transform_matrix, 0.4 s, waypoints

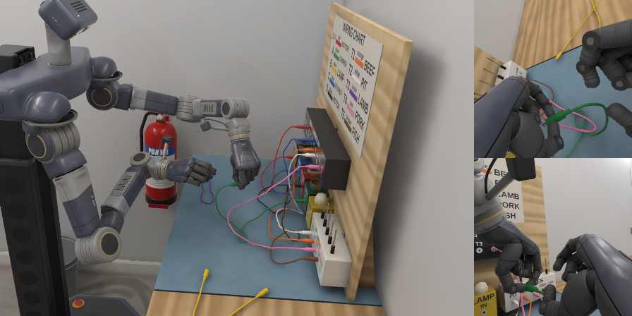R 489 -82 194, 93 2 -37, 28 -68 68, 11, tips 18 29 107, 18 66 108, 6 43 75, -10 40 66, -21 39 60. L 562 -69 160, -1 3 -100, -39 92 3, 0, tips 18 -36 106, 19 -57 107, 7 -45 63, -10 -43 56, -22 -42 50. Base. Camera 551 -1238 786, 0 91 -41, 100 3 7
right matrix: 0.234 0.284 0.930 0.489 0.734 -0.679 0.023 -0.082 0.638 0.677 -0.367 0.194; gripper: 0.011; thumb: 0.018 0.029 0.107; index: 0.018 0.066 0.108; middle: 0.006 0.043 0.075; ring: -0.010 0.040 0.066; little: -0.021 0.039 0.060
left matrix: -0.922 -0.386 -0.006 0.562 -0.386 0.922 0.034 -0.069 -0.008 0.034 -0.999 0.160; gripper: 0.000; thumb: 0.018 -0.036 0.106; index: 0.019 -0.057 0.107; middle: 0.007 -0.045 0.063; ring: -0.010 -0.043 0.056; little: -0.022 -0.042 0.050
base: 0.000 0.000 0.000

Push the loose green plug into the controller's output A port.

right matrix: 0.235 0.285 0.929 0.491 0.736 -0.677 0.022 -0.076 0.636 0.679 -0.368 0.193; thumb: 0.018 0.028 0.107
left matrix: -0.922 -0.388 -0.008 0.564 -0.388 0.921 0.028 -0.064 -0.003 0.029 -1.000 0.160; thumb: 0.020 -0.050 0.099; index: 0.022 -0.041 0.097; ring: -0.010 -0.043 0.055
base: 0.033 0.093 0.002
